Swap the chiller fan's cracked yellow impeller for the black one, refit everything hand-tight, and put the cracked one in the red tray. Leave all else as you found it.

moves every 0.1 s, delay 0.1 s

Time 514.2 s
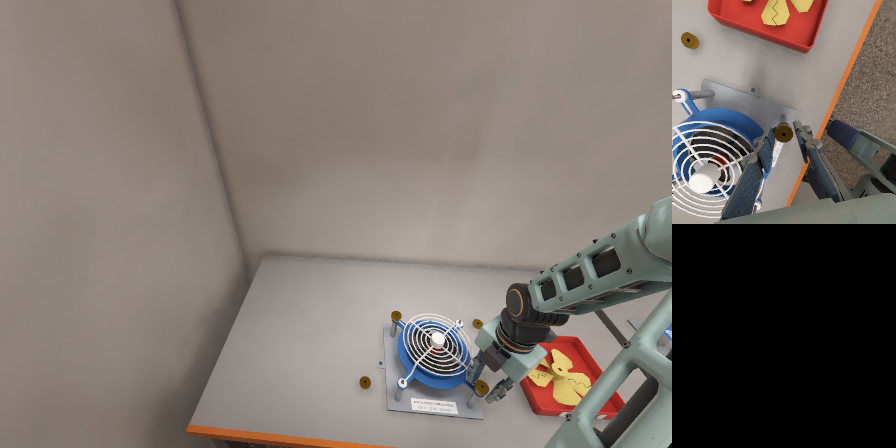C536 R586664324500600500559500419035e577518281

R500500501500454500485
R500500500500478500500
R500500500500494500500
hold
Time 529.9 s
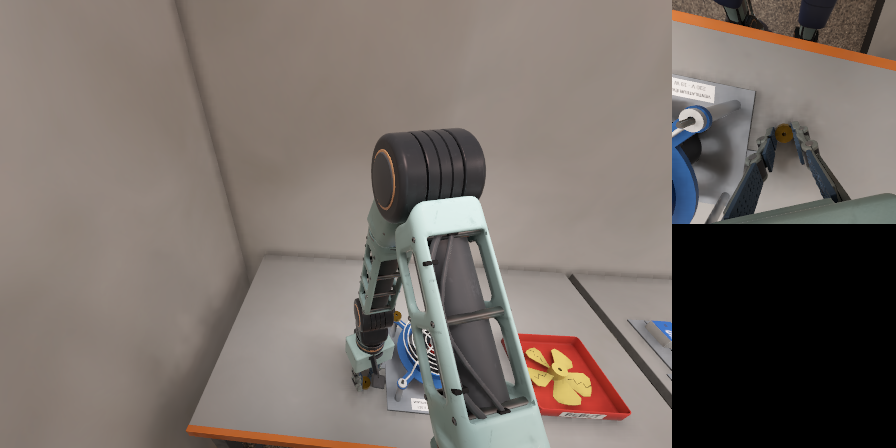C536 R522687336500600500408500461027e526532315

R501480500500471501500
R502472499500458501500
R504468498500451500500
R507466497500448500500
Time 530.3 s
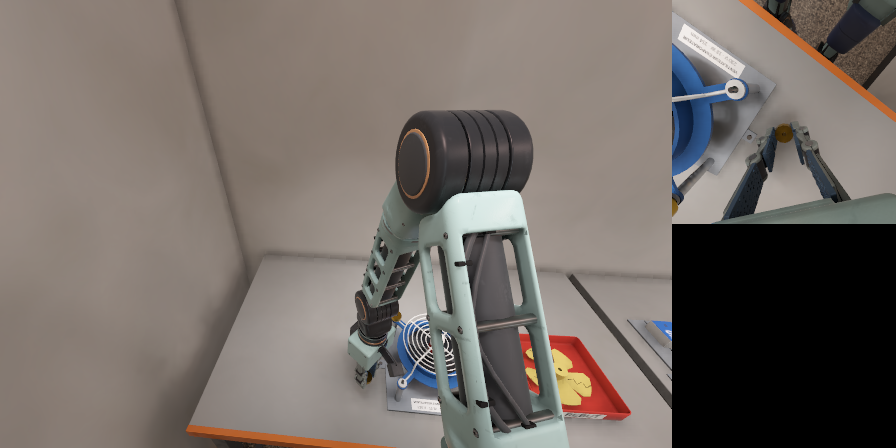C536 R522678336500600500437500422027e531526310

R510465495499447500500e530478470
R514465493499447500500
R516466493500447500500
R519468491499447501500
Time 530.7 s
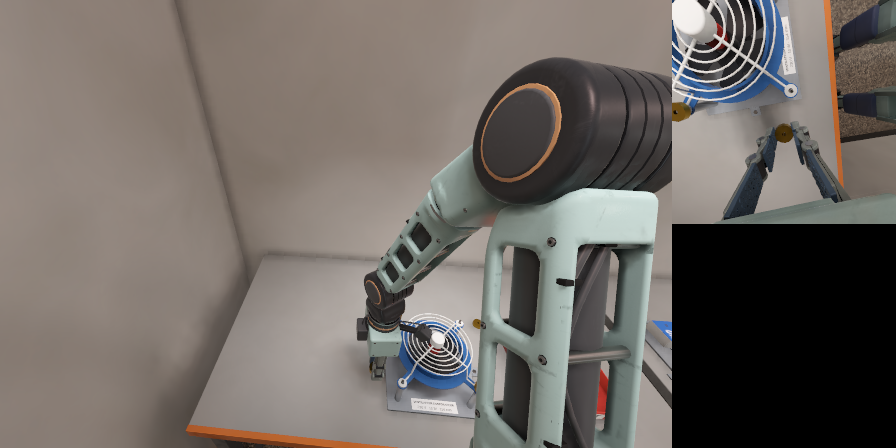C536 R527662333500600500511500401027e544516297

R521469491499446500500
R521472491499447500500
R519476491499447500500
R516481492499446501500
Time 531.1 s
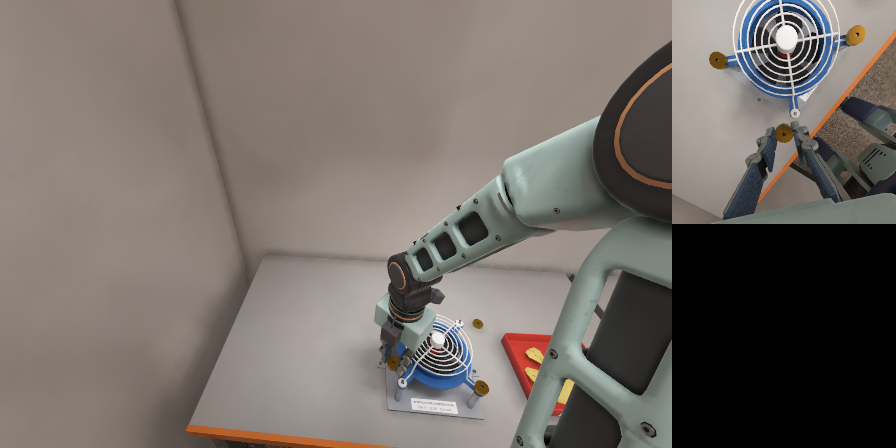C536 R536649330500600500579500438027e553510281

R514486494499448501500
R510498496500456500500
R506508498500467500500e516504505
R502508499500482500500e514504506
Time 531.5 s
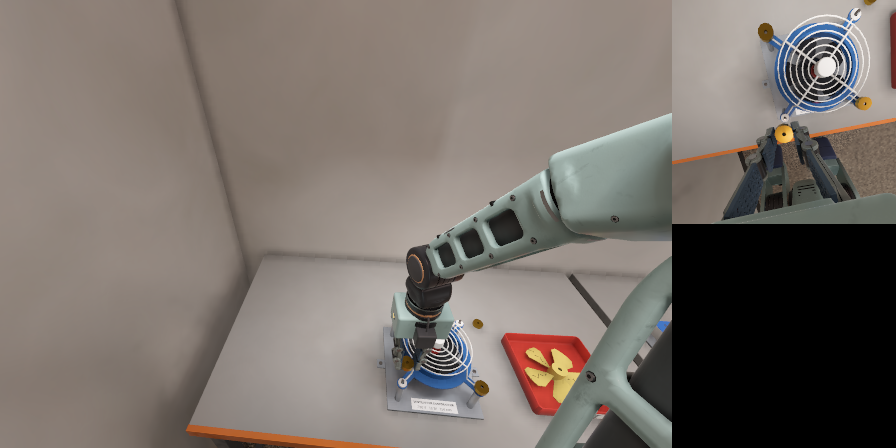C536 R542646327500600500600500504027e556508273

hold
hold
hold
R501515501
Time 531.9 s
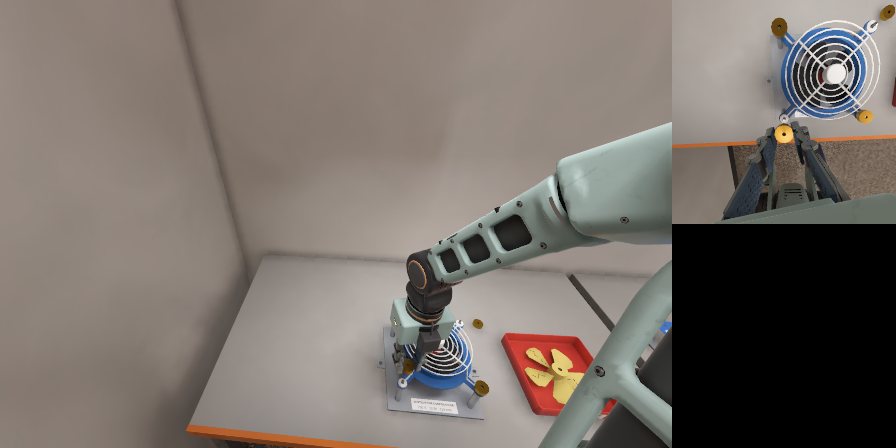C536 R542647327500600500599500514027e559509275

R501529501
R500532501
R499527500
R499519499
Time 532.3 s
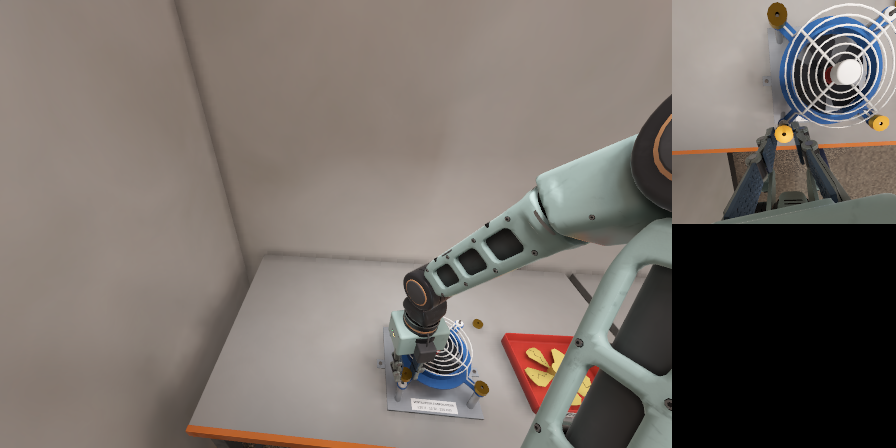C536 R542659327500600499599500514027e563514284

R500511500
R500505500
hold
hold
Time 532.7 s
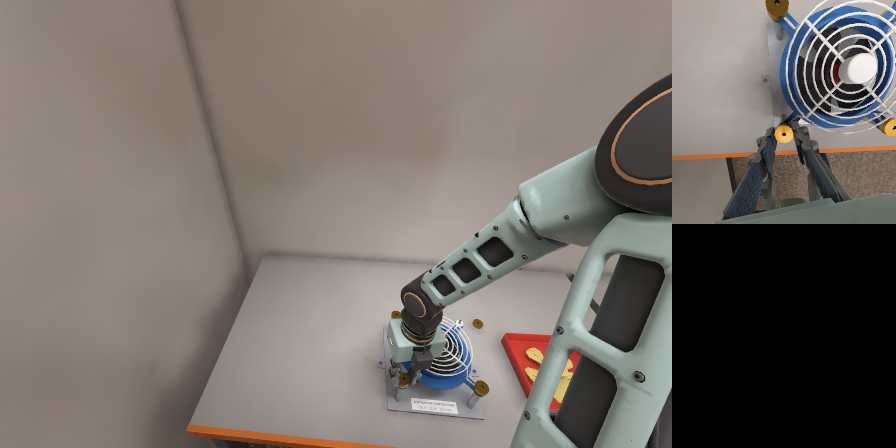C536 R542663327500600500599500514027e563516290

R501502500
R501503500500504500500
R501503500500524500500
R501503500500547500500
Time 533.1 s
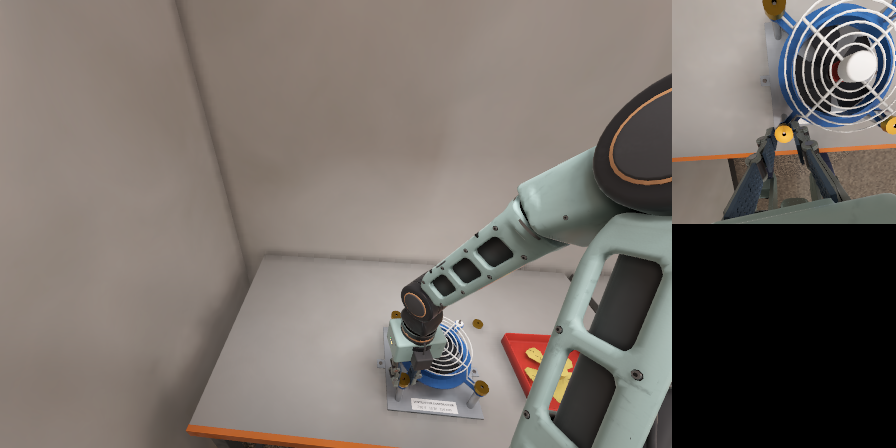C536 R542663328500600500600500507027e564516291

R500503500500558499500
R500503500500561499500
R500503500500561500500
R500503500500560500500
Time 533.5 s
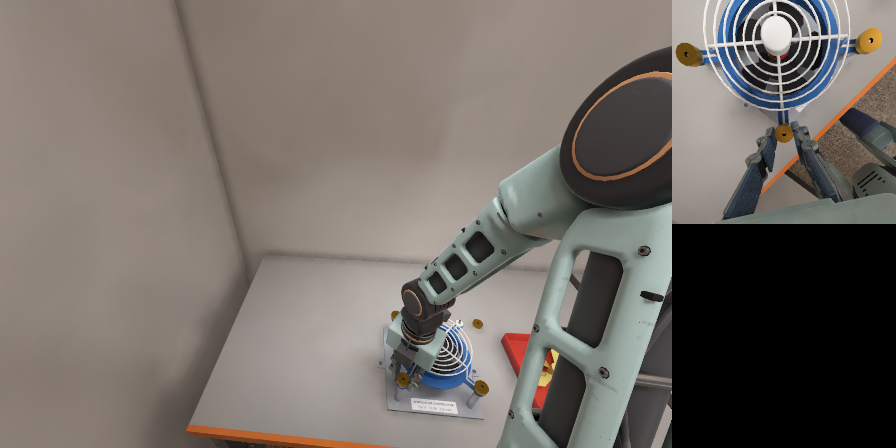C536 R542663327500600500572500430027e557515291

R500503500500561499500
R500502500500561499500
R500502500500561500500
R500502500500561500500
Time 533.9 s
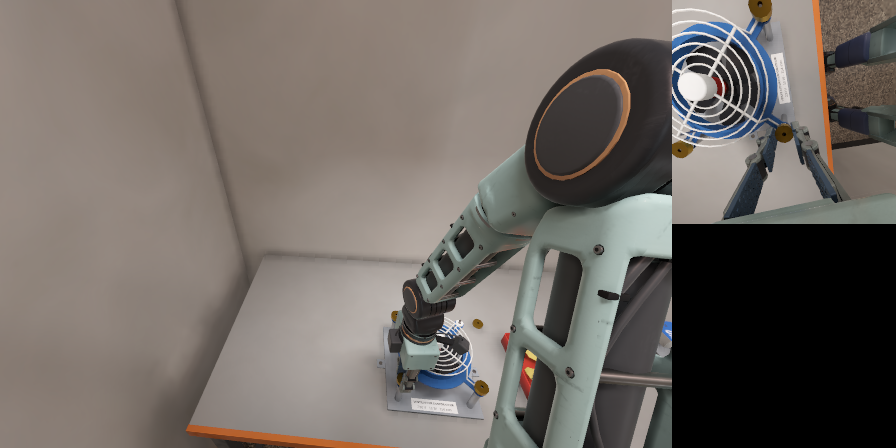C536 R542663327500600500491500400027e550514291

R500502501500561499500
R500502501500560499500
R500502501500561500500
R500502501500560500500
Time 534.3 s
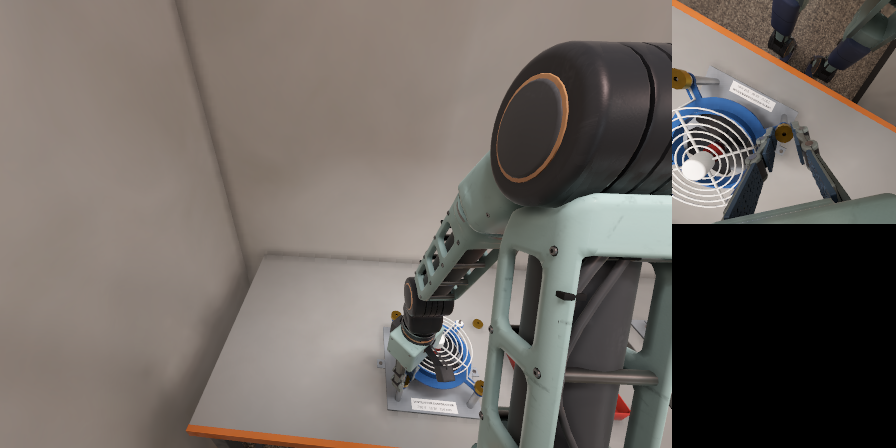C536 R542663327500600500416500446027e543513291

R500502501500560499500
R500502501500560499500
R500502501500561499500
R501502501500561499500
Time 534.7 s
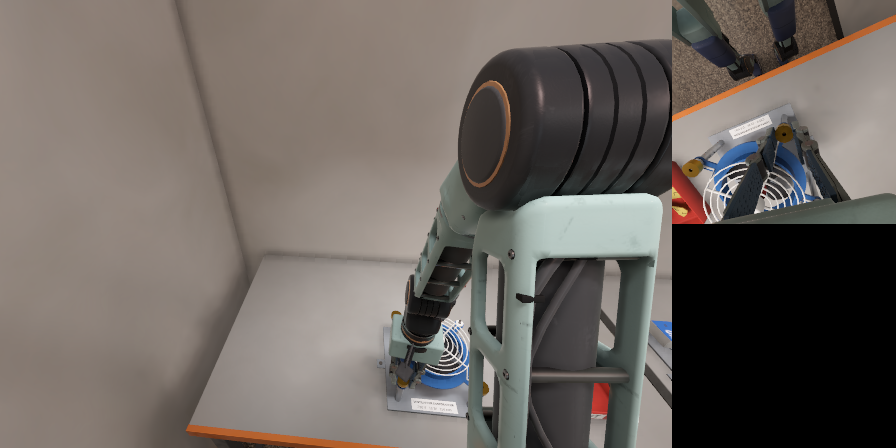C536 R542663327500600500405500532027e537513291

R501502501500561499500
R501502501500561499500e478504503
R501502501500561499500
R501502501500560499500
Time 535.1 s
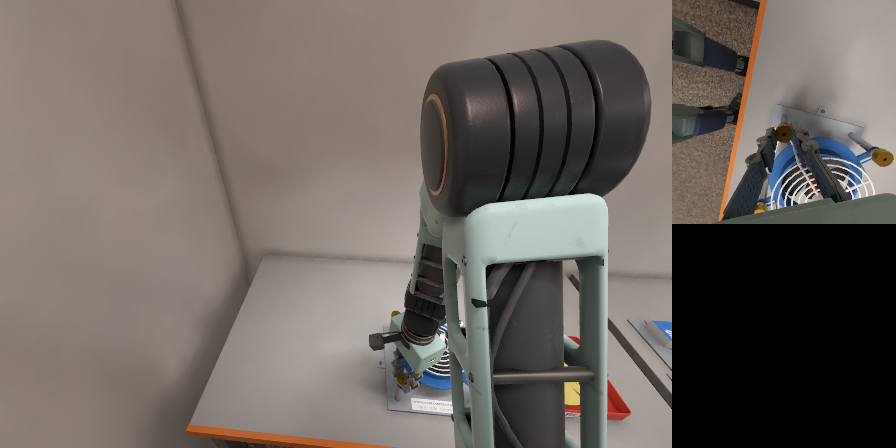C536 R542664327499600500466500594027e530514291

R501502500500561499500
R501502500500561499500
R501502500499561499500
R501502500499560499500
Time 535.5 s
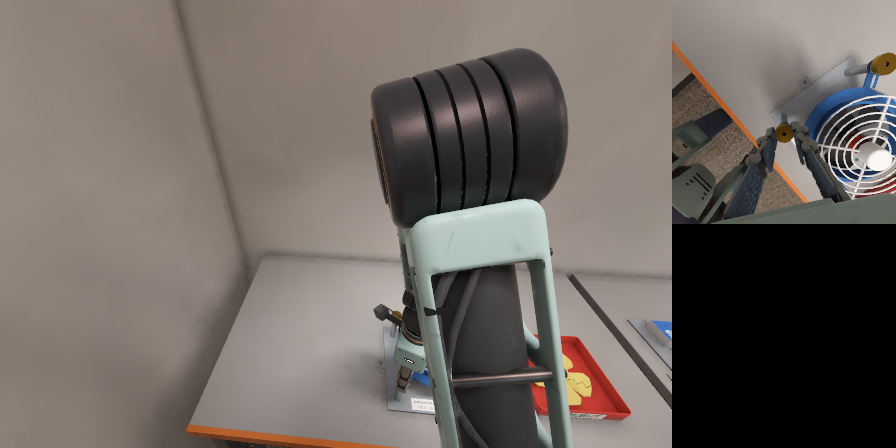C536 R542664327499600500552500585027e522516292

R501501500500560499500
R501501500500556499500
R501501500499536499500
R501501500500513499500
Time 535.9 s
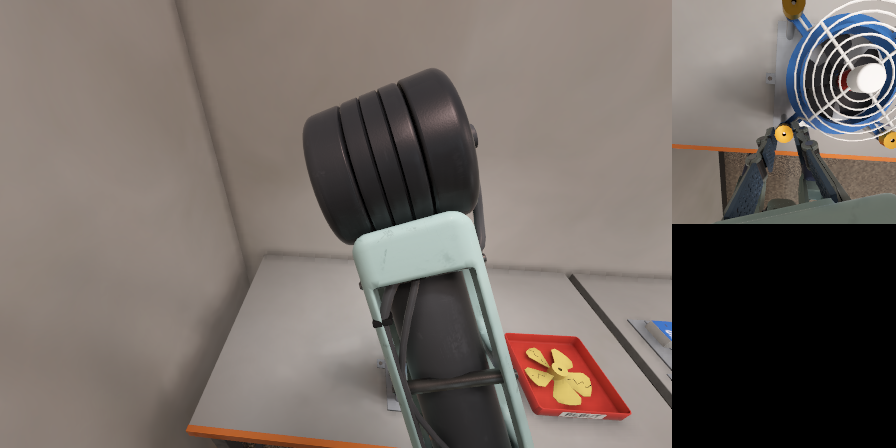C536 R542664327500600500598500519027e512519292

R501501500500503500500
hold
hold
R500501500500500500510
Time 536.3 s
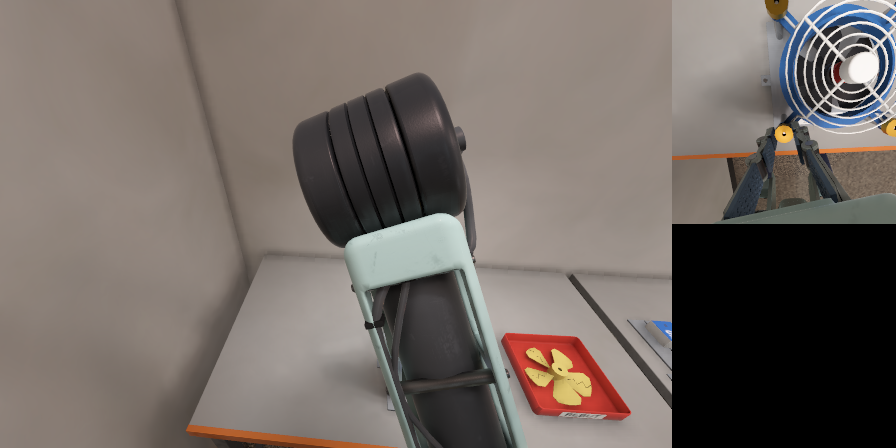C536 R542664327500600500599500514027e511520292

R500501500500500499508
R500501499
hold
R500500500500495501500
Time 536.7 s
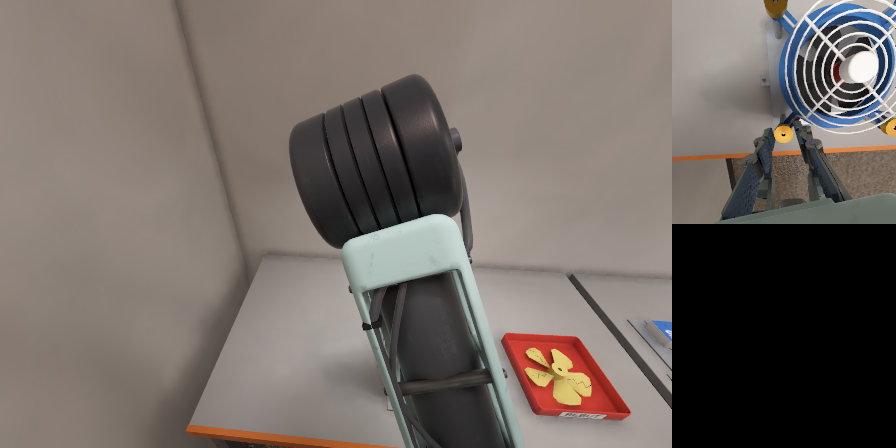C536 R542664327501600500599499514035e510520292

R500500501500475501500
R500500501500453500500
R500500500500442500500
R500500500500440500500
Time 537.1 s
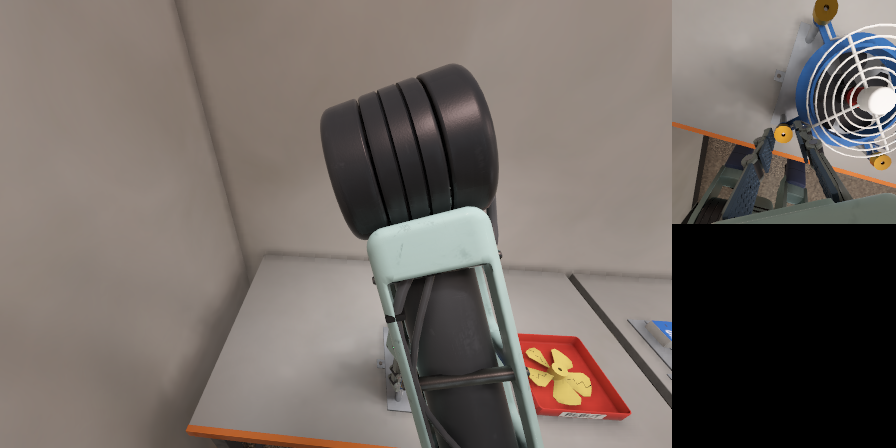C536 R542664327500600500582500558035e515518292

R500500500499440500500
R500500500499440500500
R500500500500440501500
R500499500500440501500
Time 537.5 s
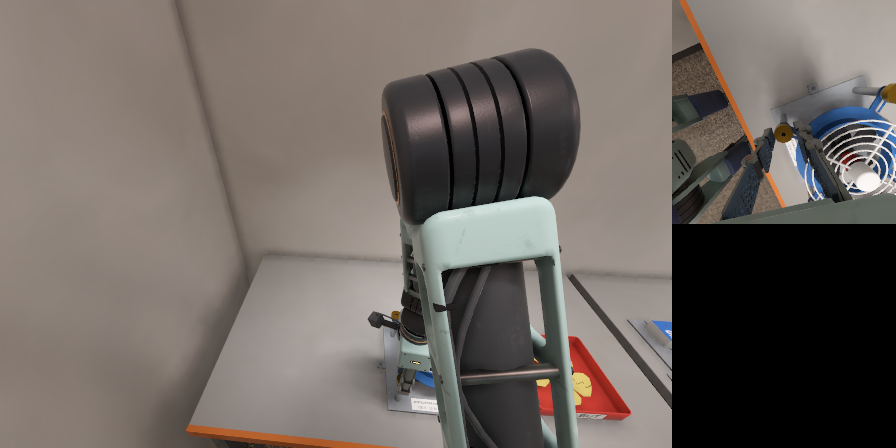C536 R542664327501600500505500600035e523516292

R500499500500441501500
R499500500500440500500
R500500500500441500500
R500500500499441500500
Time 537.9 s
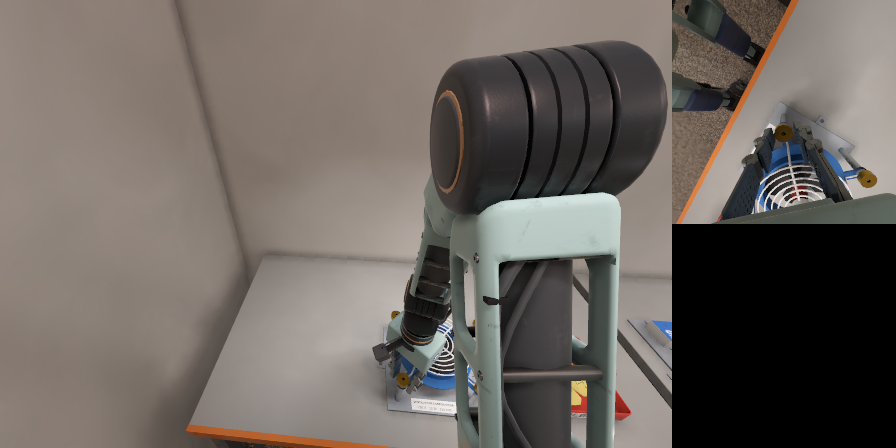C536 R542664327500600500425500566035e531514292

R501500500499441500500
R500500500500441501500
R500500500500441501500
R500500500500441500500
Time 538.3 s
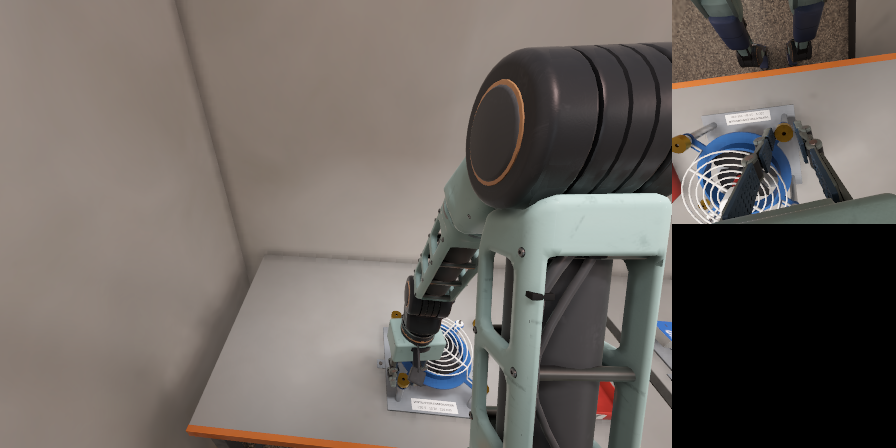C536 R542664327500600500401500483035e538514292

R500500500500440500500
R500500499499440500500e512500500
R500500499499441500500
R500500500500441501500
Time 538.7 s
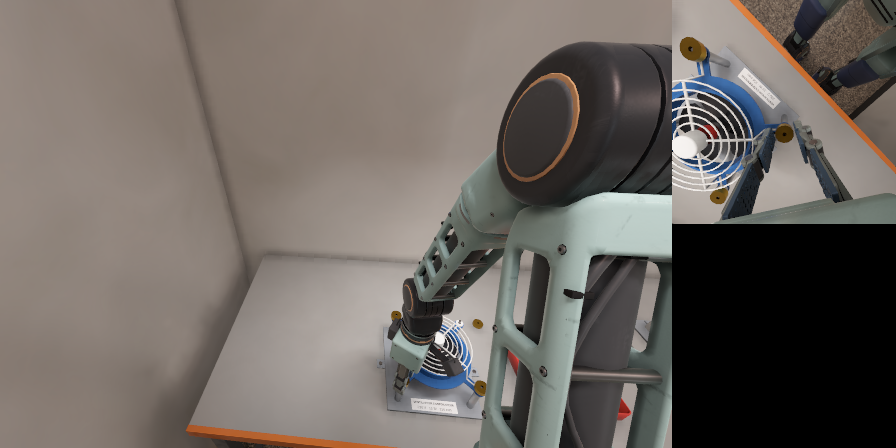C536 R542664327500600500452500412035e544514291

R500500500500441501500
R500500500500440500500
R500500500500440500500
R500500500500441500500
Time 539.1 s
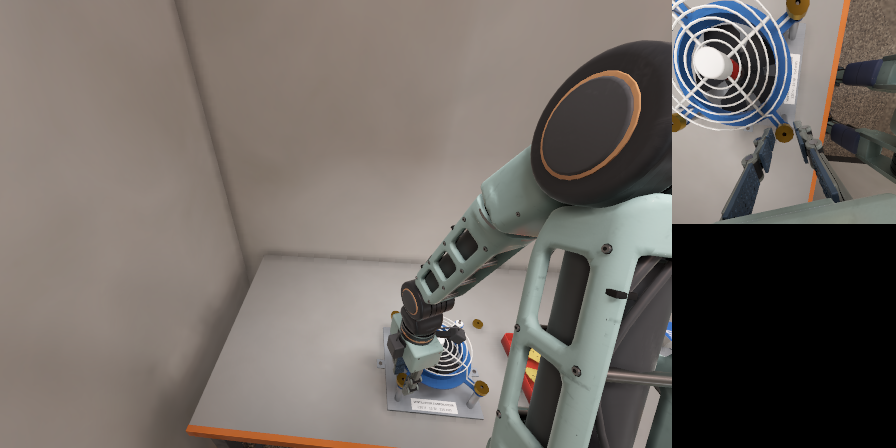C536 R542664327500600500538500408035e551514291

R500500500500440501500
R500500500499440501500
R501500500500441500500e516504500
R500500500500444500485
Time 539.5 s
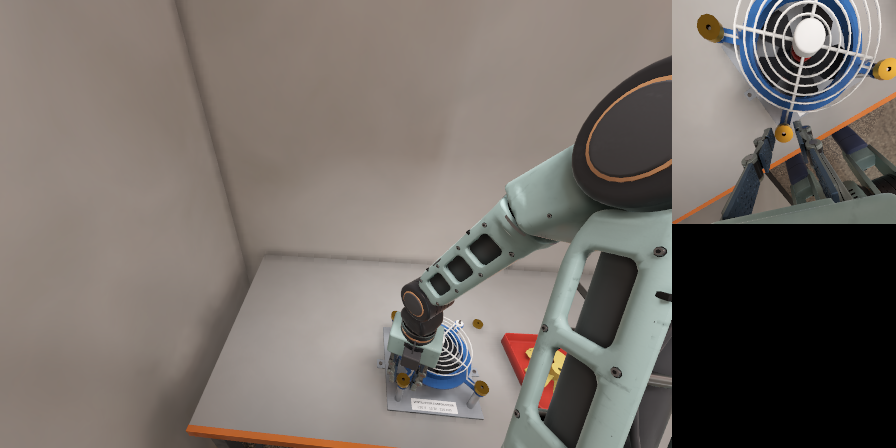C536 R542664327500600500596500473035e559516291

R499500500500466500500
hold
hold
hold
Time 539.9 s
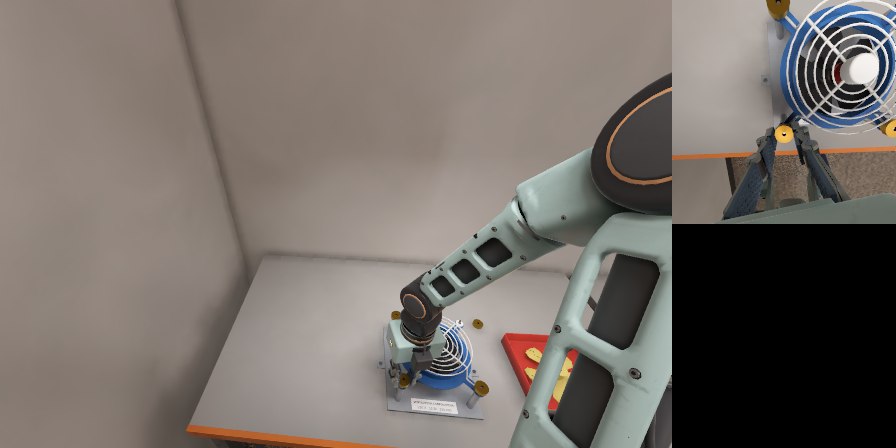C536 R542664327500600500599500514027e563517291

R500500500500500500492
R500500500500504500500
R501500500500525500500
R501501500500548500500
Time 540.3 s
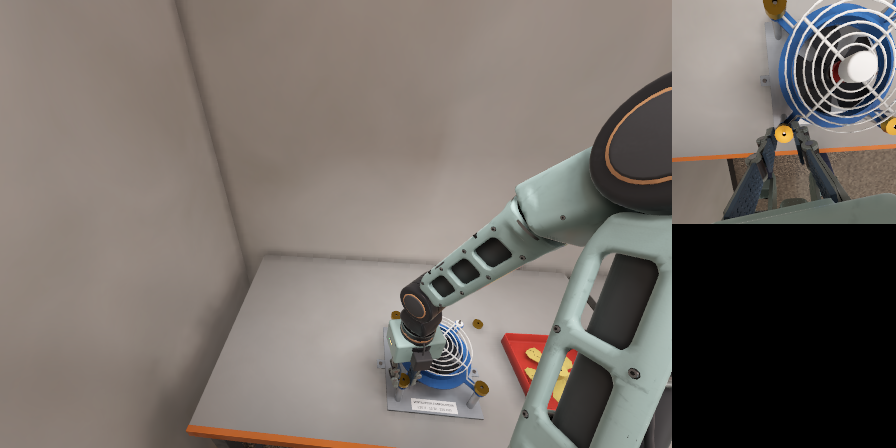C536 R542664327500600500600500507027e563517291

R500500500500558500500
R500500500500560500500
R500500500500559500500
R500501500500559499500
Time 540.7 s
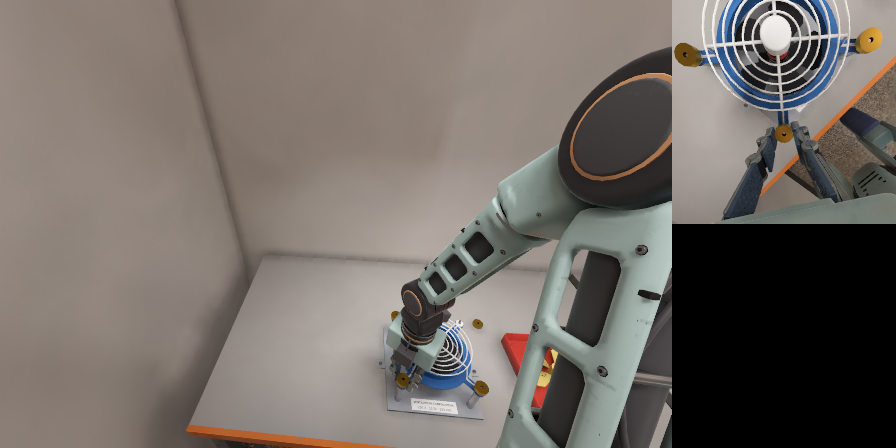C536 R542664327500600500571500429027e557515291

R500500500500559499500
R500500500500560500500
R500500500500560499500
R500500500500560499500
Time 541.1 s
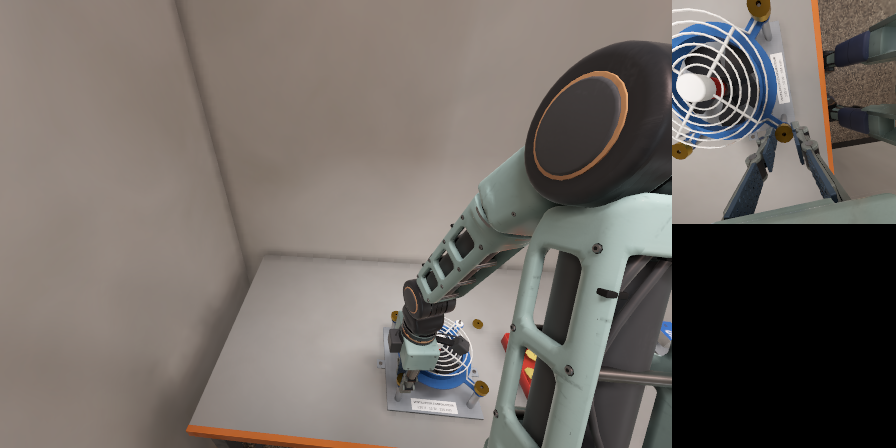C536 R542664327500600500489500401027e550514291

R500500501500560499500
R500500501500559499500
R500500501500559499500
R500500501500560499500
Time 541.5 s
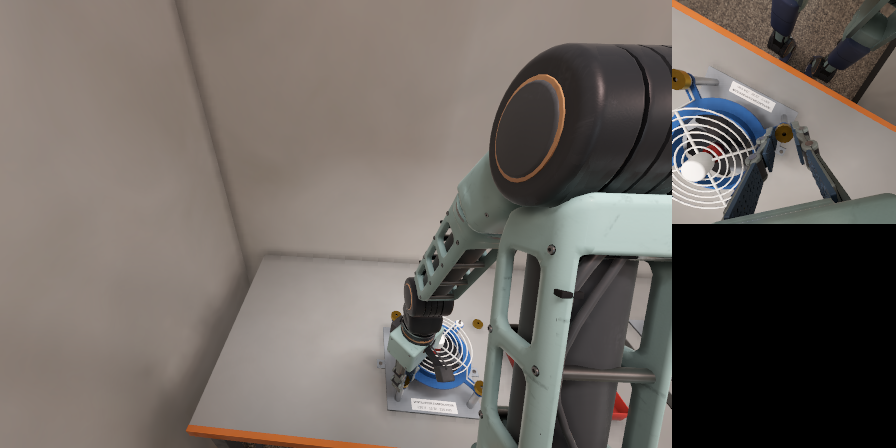C536 R542664327500600500415500447027e543514292

R500500501500559499500
R500500501500560499500e481501500
R500500501501560499500
R500500501500560499500
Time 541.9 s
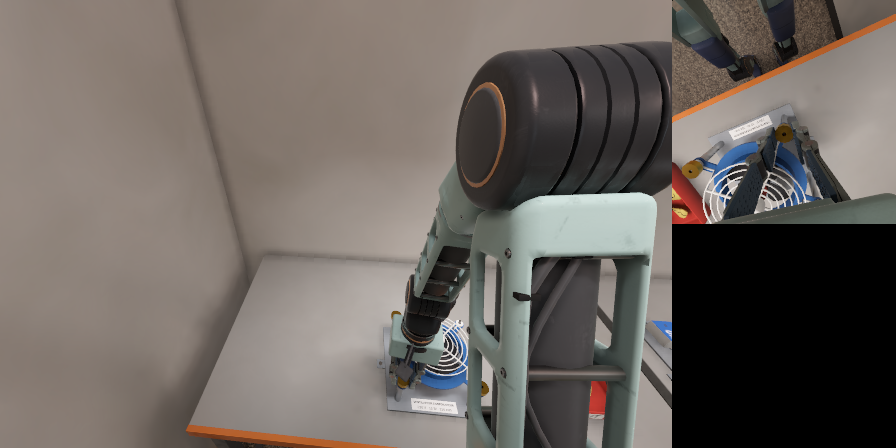C536 R542664327499600500406500533027e536514292

R501500501500559499500
R501500501500559499500
R501500501500559499500
R501500501500560499500
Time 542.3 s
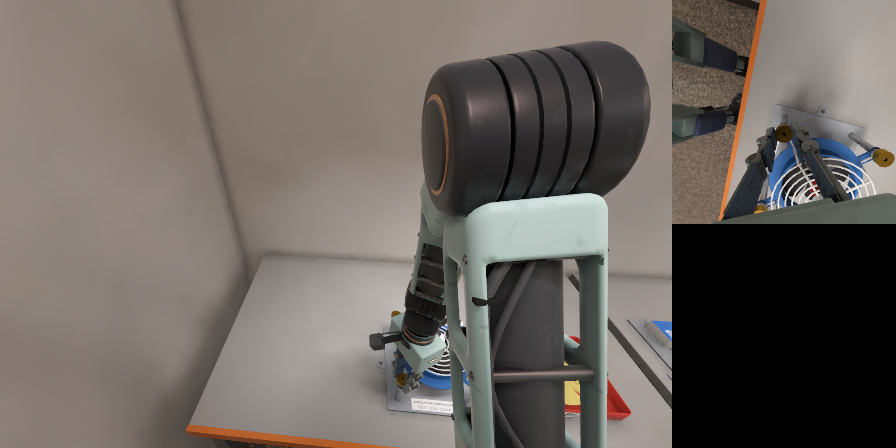C536 R542664327499600500466500594027e530514292

R501500501500560499500
R501500501499559499500
R501500500499559499500
R501500500499560499500e472508501
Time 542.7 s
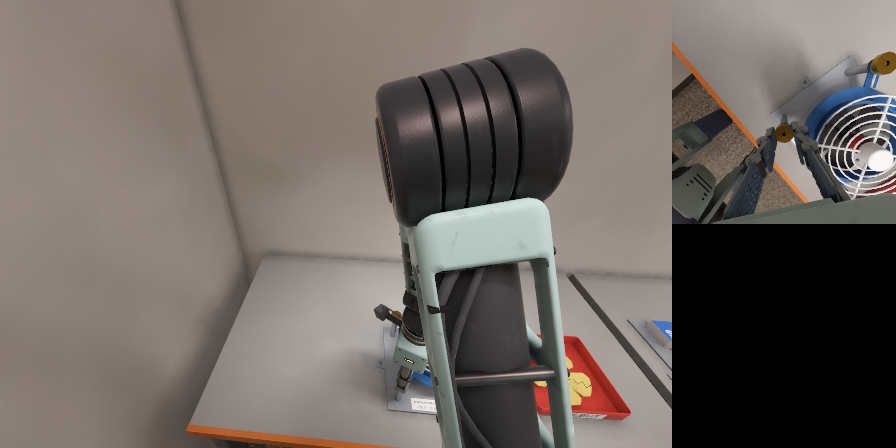C536 R542664327499600500553500585027e522516292

R501500500499560499500
R500500500499555499500
R500500500500535499500
hold
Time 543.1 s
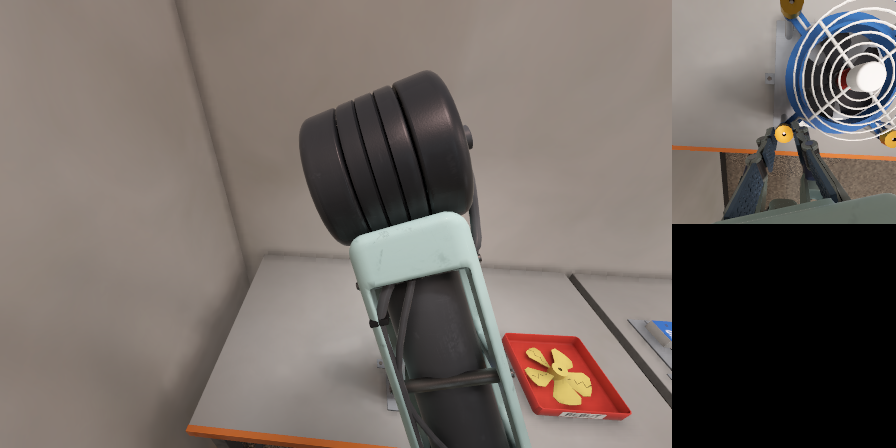C536 R542664327499600500598501518027e512519292

hold
hold
R500500500500500499510
R500500500500500499508
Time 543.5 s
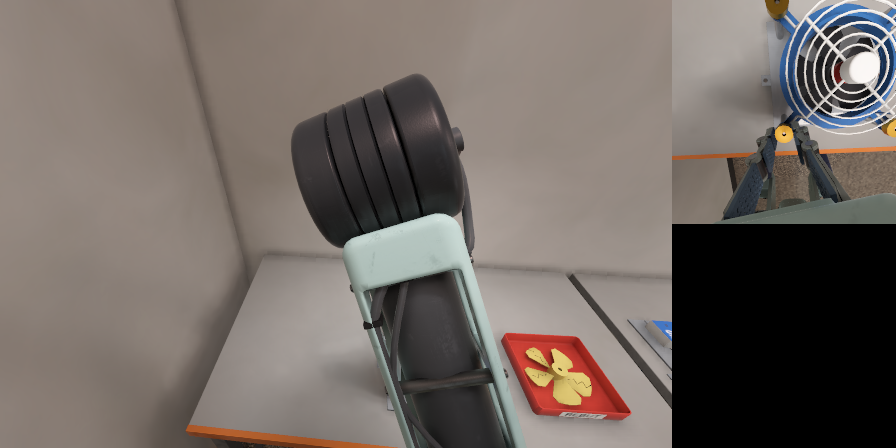C536 R542664327499600500599501514027e510520292

hold
hold
R500500499500486500500
R500500499499463500500
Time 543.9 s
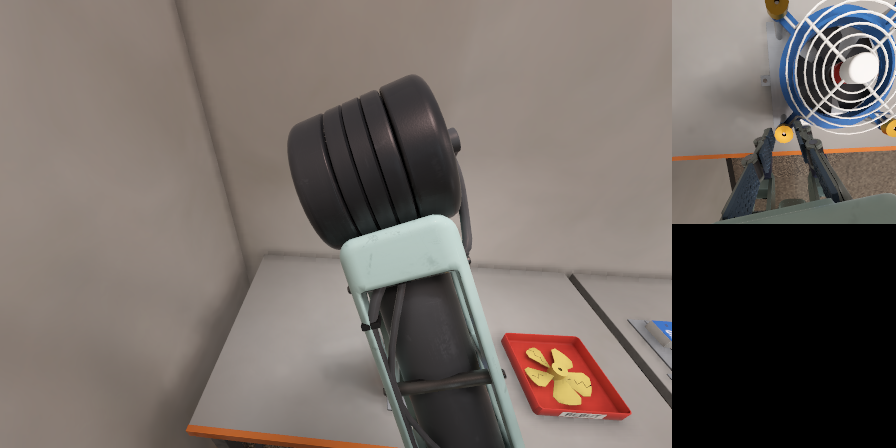C536 R542664327500600500599500516035e510520292

R501500500499446500500
R501500501500441501500
R500500500500441501500
R500500499500441500500
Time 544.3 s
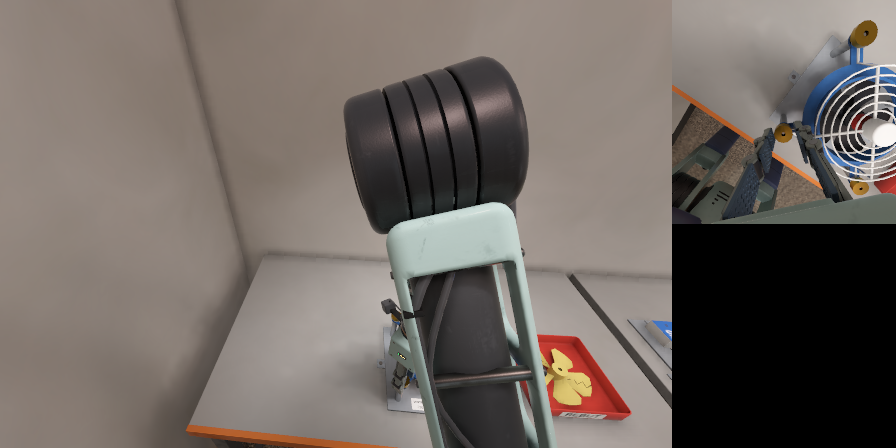C536 R542664327500600500558500581035e518517292

R500500500500440500500
R500500500500440501500
R500500500499440501500
R500500500499441500500
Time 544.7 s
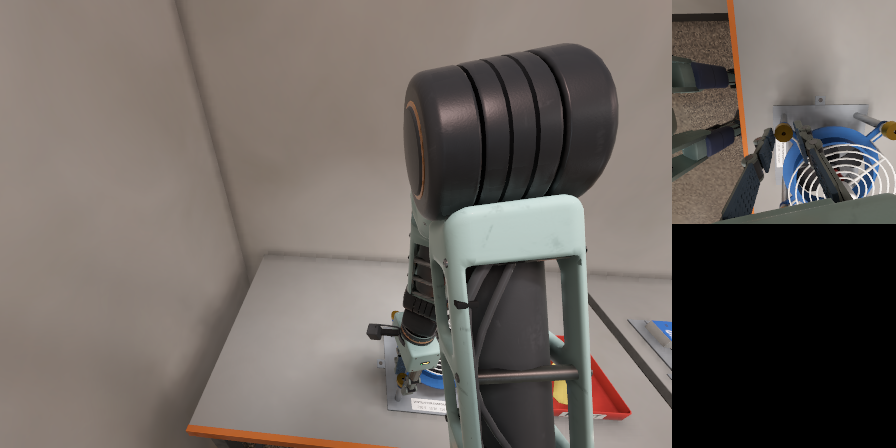C536 R542664327500600500472500596035e527515292

R500500501500441500500
R500500500500441501500
R500500499500442501500
R500500500500441500500
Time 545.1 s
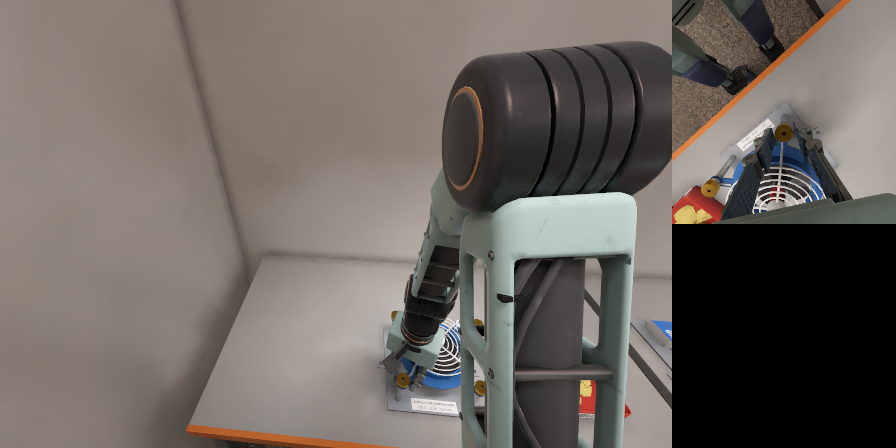C536 R542664327500600500407500538035e534514292

R500500500500441500500
R500500500499440500500
R500500500499440501500
R500500500500441501500
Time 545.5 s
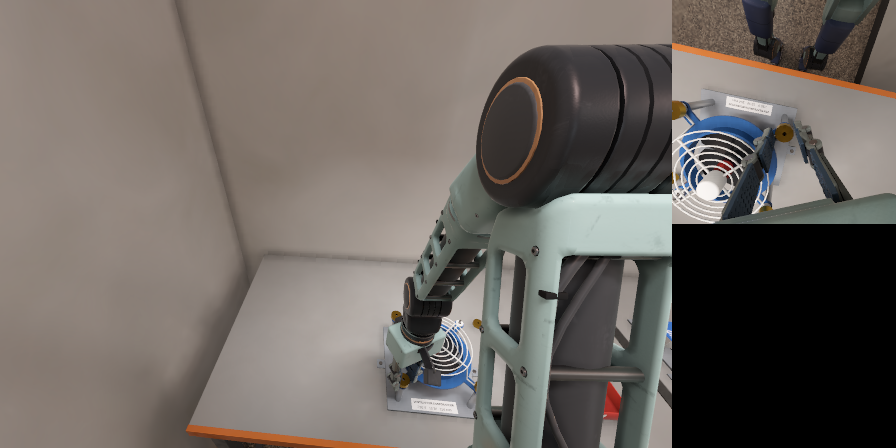C536 R542664327500600500413500451035e540514292

R500500500500441500500
R500500500500441500500
R500500500500441500500
R500500500500440501500e513501500
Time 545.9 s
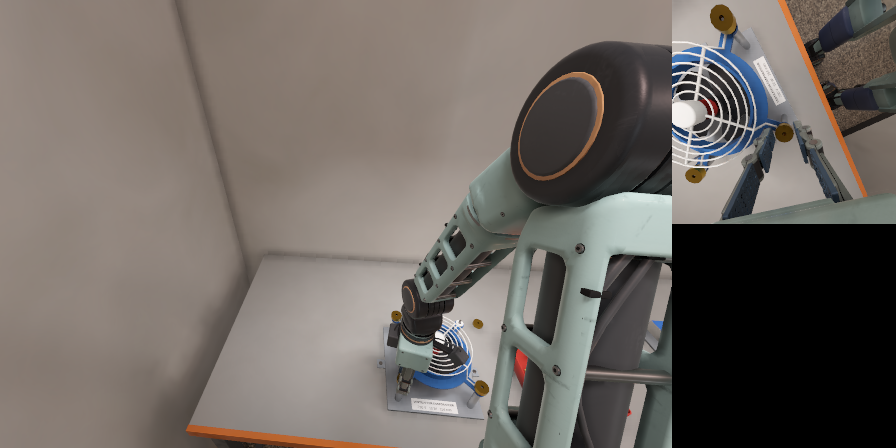C536 R542664327500600500483500401035e547514291

R500500500500440501500
R500500500500441500500
R500500499500441500500
R500500499500441500500
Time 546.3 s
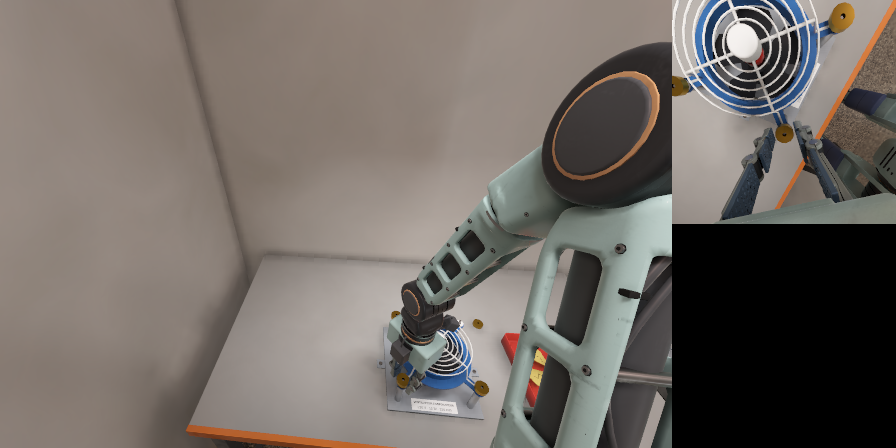C536 R542664327500600500567500426035e553514291

R500500500500441500500
R500500500499440500500
R500500501500454501485
R500500501500478501500
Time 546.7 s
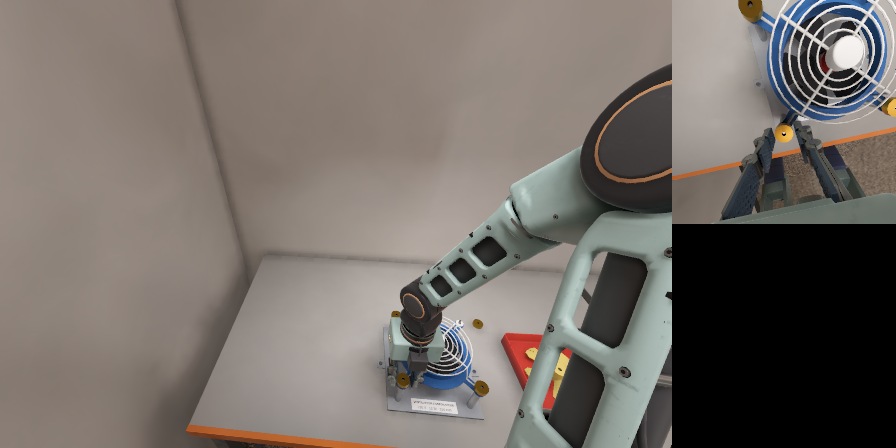C536 R542664327500600500600500504035e561516291

hold
hold
hold
R500500500500501500492
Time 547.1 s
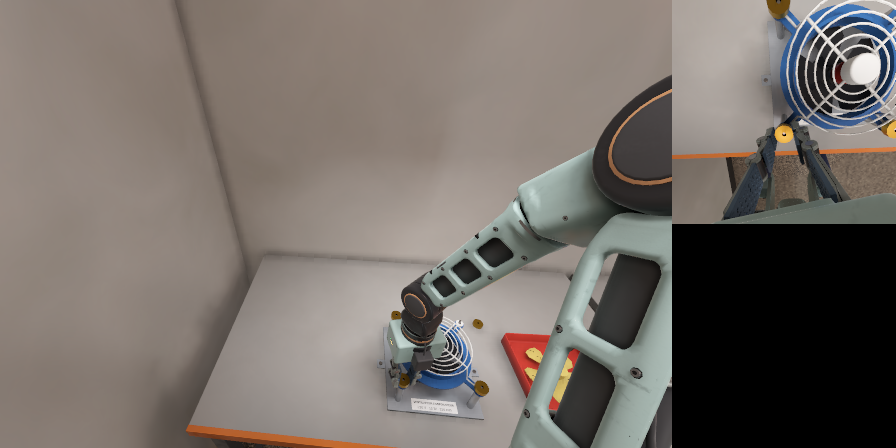C536 R542664327500600500599500515027e564517291

R500500500500514500500
R500500500500537499500
R500500500500554499500
R500500499500560499500
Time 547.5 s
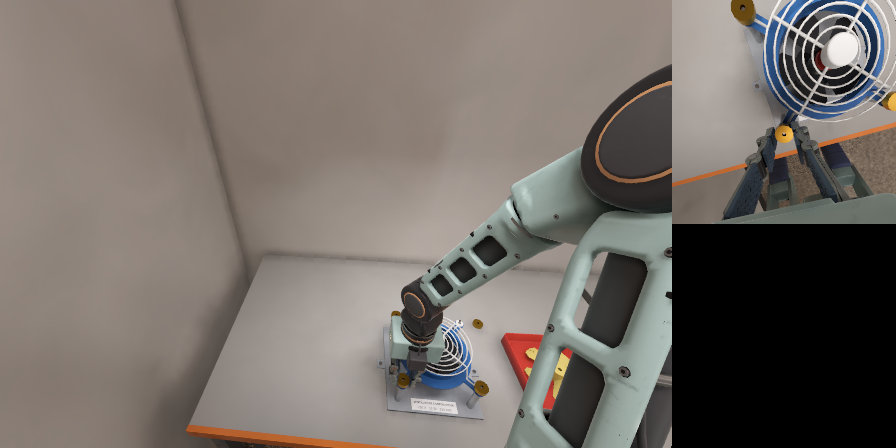C536 R542664327500600500598500478027e561516291

R500500500500559499500
R500500500500559499500
R500500500500560499500
R500500500500560499500
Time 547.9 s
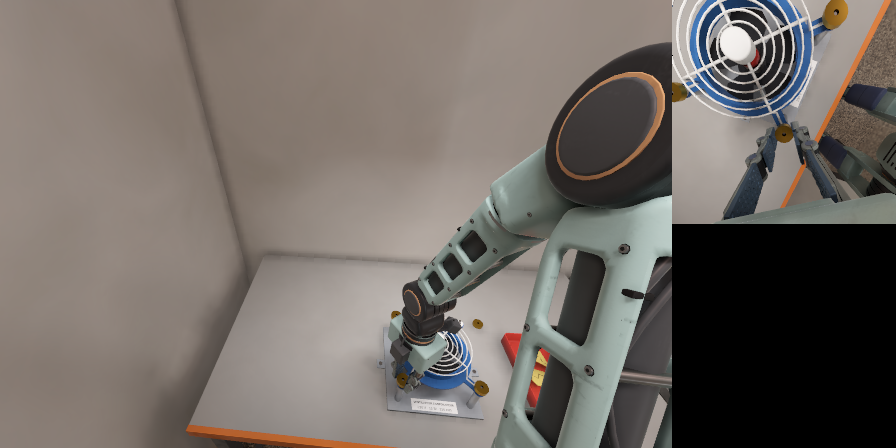C536 R542664327499600500543500410027e554515291

R500500500499559499500
R500500500499559499500
R500500500500559499500
R500500501500559500500
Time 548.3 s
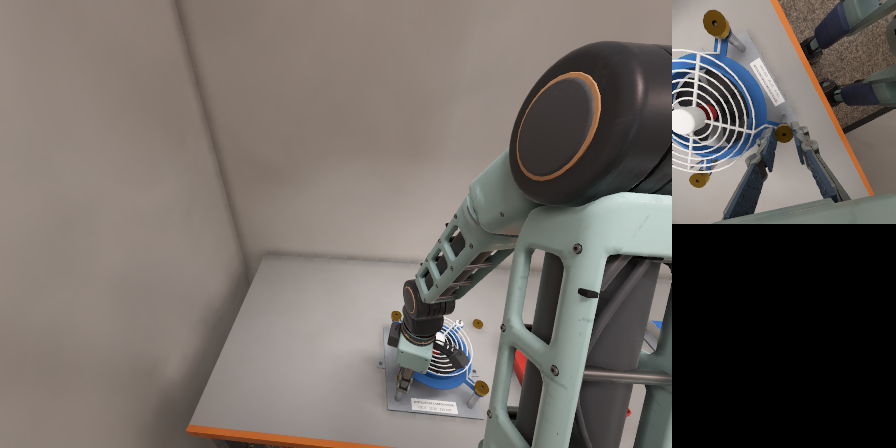C536 R542664327500600500457500410027e547514291

R500500501500560500500
R500500501500560500500
R500500501500559499500
R500500501500560499500
